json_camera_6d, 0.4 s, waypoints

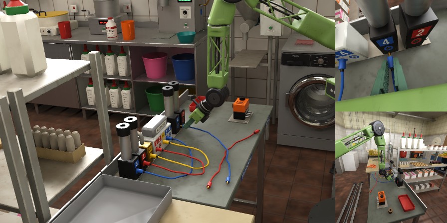R 82 74 1854, -57 60 56, 40 -39 83, 13. Base. Camera 845, -7 -92 -39
{"arm": {"position": [0.082, 0.074, 1.854], "rotation": [-0.718, -0.696, 0.019, 0.402, -0.391, 0.828], "gripper": 0.013}, "base": [0.000, 0.000, 0.000]}

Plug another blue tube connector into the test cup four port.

{"arm": {"position": [0.072, 0.072, 1.860], "rotation": [-0.715, -0.699, 0.022, 0.407, -0.390, 0.826], "gripper": 0.000}, "base": [0.000, 0.000, -0.001]}
